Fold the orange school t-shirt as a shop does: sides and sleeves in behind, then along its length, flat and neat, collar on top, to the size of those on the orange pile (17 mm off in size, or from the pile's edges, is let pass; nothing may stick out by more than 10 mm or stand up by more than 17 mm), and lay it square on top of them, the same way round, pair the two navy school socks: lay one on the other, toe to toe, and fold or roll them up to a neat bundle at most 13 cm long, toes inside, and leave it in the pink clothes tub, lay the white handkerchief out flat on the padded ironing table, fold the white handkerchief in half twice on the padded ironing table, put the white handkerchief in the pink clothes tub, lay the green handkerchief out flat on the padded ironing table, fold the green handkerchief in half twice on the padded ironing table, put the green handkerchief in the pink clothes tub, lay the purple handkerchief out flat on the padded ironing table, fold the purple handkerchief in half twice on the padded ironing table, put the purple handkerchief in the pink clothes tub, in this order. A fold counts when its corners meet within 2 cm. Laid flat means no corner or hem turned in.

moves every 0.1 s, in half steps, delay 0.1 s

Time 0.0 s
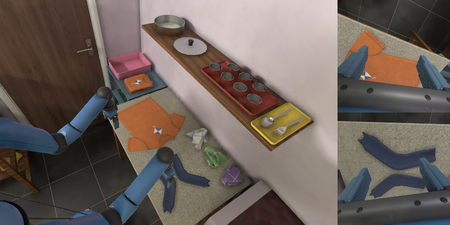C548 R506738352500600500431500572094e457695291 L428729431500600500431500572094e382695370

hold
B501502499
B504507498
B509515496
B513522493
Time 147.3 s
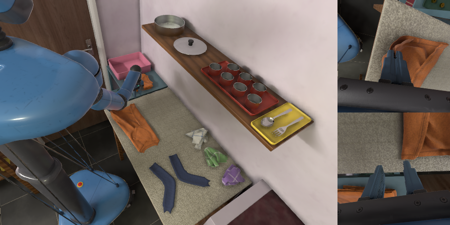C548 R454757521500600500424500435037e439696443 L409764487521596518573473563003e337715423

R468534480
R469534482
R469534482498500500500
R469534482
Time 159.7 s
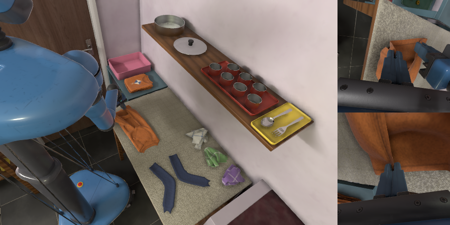C548 R430778506520596517427526437005e425712417 L406768488542583536563444554003e323717411

hold
R500498500500500500497
hold
hold
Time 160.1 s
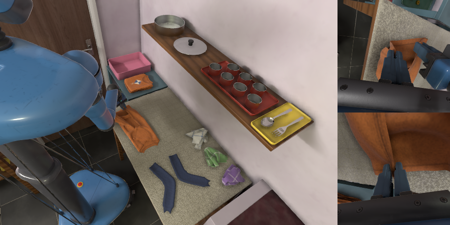C548 R430778506520596517427526437010e425712417 L406768487542583536563444554003e323717411

hold
R498500500500500500505
hold
R500498500
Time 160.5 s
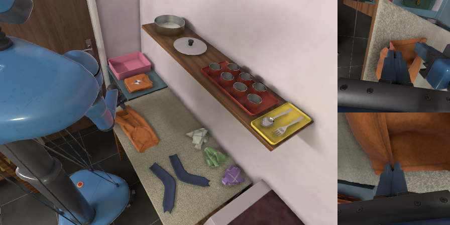C548 R430778506520596517427526437005e425712417 L406768488542583536563444554003e323717411

hold
hold
R500500500500500500505
hold
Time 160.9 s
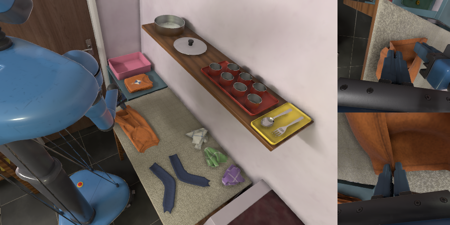C548 R430778506520596517427526437014e425712417 L406768488542583536563444554003e323717411

R498498500500500500503
R497486497497500503500
R497474495497500505503
R497470495495500505500 L500500500
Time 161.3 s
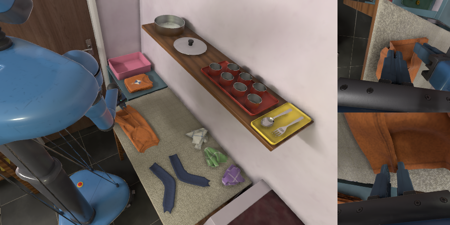C548 R429776506519597516426524437021e425712417 L406768488542583536563444554003e323717411

R499472498495500505504
R511474505494500507500 L501500502495500505500
R524476510494500507504 L503500503491500510500
R529476516494500509500 L505502503489500512500
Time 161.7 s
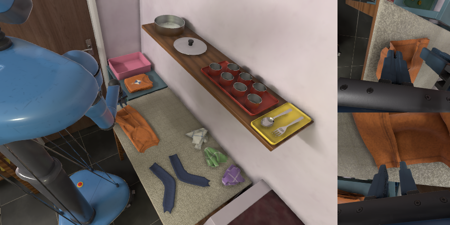C548 R431770506514598512425519436028e425711418 L406768488540585534565447555003e324717412

R531476516492500508504 L503502503488500514500
R531476514492500508500 L503500505488500514500
R529474516494500509504 L503500503488500514500
R529474516494500509500 L501500502490500514500
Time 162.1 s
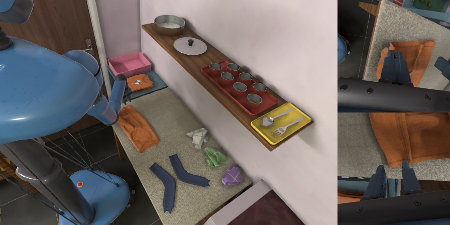C548 R437764509508599506424510435036e429708425 L407769489531591526569459559003e330716418

R530474514492500506504 L501498502490500514500
R530474514492500506500 L503498503488500514500
R530476514494500509500 L503500503488500514500
R529484518494500507500 L507502506490498514500
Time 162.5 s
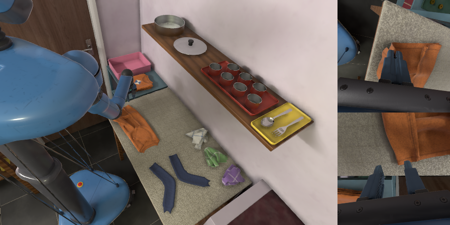C548 R444759513502600501424502435040e432704432 L408769489521596519573472562003e336715423

R526492521 L508504508490498516500
R526494521500500502500 L510504509489500518500
R526492521500500502500 L510504509489500518500
R525492523498500501500 L510504509490500516500
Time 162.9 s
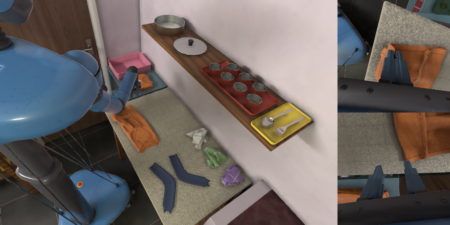C548 R450757517499600499424498435040e436700438 L410770491509599511575486564003e344712430

R526494521497500503500 L510504509490500516500
R526494521 L510504509492500516500
R524494520500500502500 L510506509492500516500
R517494515 L512512509492498515500
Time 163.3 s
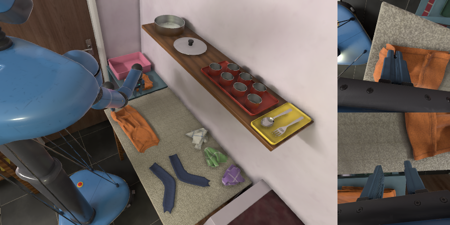C548 R456756522497600497424496435040e440694445 L412771493496600504576500565003e353707438

R508498508 L514516512495498513500
R505500505 L513518514497500512500
R503500503 L513518514497500512500
R505498503 L515518512495498511500
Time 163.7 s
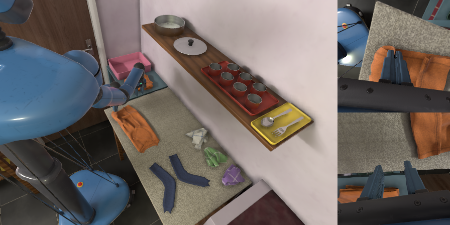C548 R458755524496600497424495435040e442691448 L415775496486599499575511565003e363699445

R505498503 L515516512495498511500
R503498503 L509510506
hold
hold
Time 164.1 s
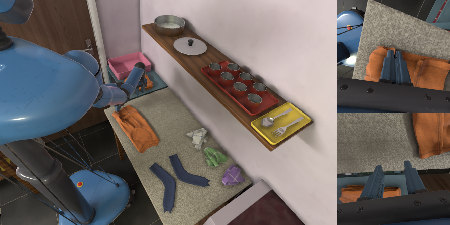C548 R459755525496600497424495435040e442690449 L418778498480598496573518566003e374687453

hold
hold
hold
R500502498 L500500500
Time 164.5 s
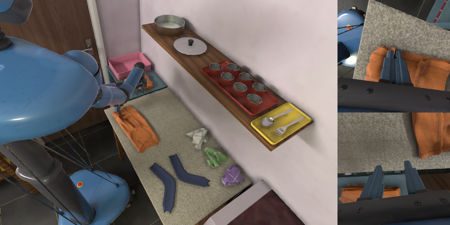C548 R458755525497600497424495435040e442690449 L417778498480598497573517566003e373687453

hold
hold
hold
L504500507
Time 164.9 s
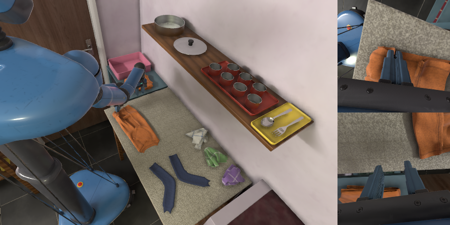C548 R459755524496600497424495435040e442690449 L418778498480598497573517566003e373688453

R500498500 L507500514500500500504
L506496510
L501498502500500500506
hold
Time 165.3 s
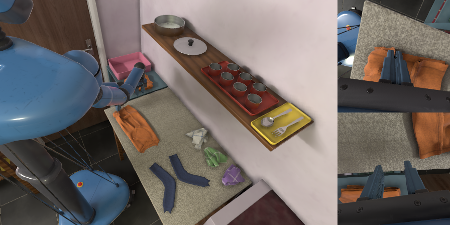C548 R459755525496600497424495435040e442690449 L419778500480598497573517566008e376682456

L500498500500500500506
hold
L500496500500500500503
L502488500502500499500
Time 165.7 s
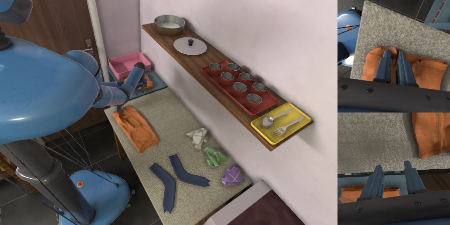C548 R459755524496600497424495435040e442690449 L419778500480598497573517566017e377681457

L504476501503500497503
L502470499503502497500
L502470499503502497512
L498470493501500494500
